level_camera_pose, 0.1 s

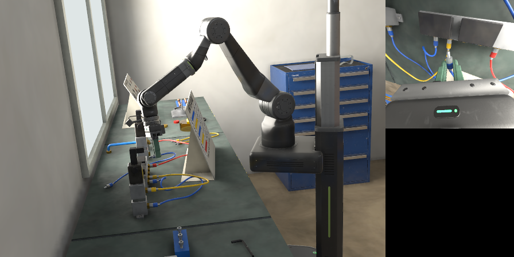R -187 563 1666, 10 97 -23, -29 25 92, 14. Base. Camera 678, -2 27 96, 100 8 0
R453641666510597477471525592014 B500500500

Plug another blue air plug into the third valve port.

R456651669508596475484526595000
